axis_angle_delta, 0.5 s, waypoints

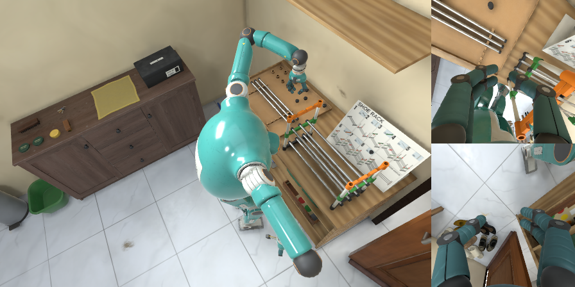R 124 -393 636, -1 2 -100, 34 94 2, 59, tips 0 -39 145, 12 37 146, -12 37 146. L 378 298 1042, 6 2 -100, 70 -71 3, 18, tips 0 18 145, 12 -16 146, -12 -17 146. Base. Camera -58 -638 2115, -4 55 -84, 98 -14 -14

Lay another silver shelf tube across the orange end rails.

right position: 0.0 0.0 0.0; rotation: 0.43 -0.15 0.89 0.1; gripper: 6.0; thumb: 0.0 0.0 0.0; index: 0.0 0.0 0.0; middle: 0.0 0.0 0.0
left position: -3.3 9.0 -12.0; rotation: -0.10 -0.24 0.97 34.2; gripper: 1.9; thumb: 0.0 0.0 0.1; index: 0.0 0.0 0.0; middle: 0.0 0.0 0.0
base: 0.0 0.0 0.0
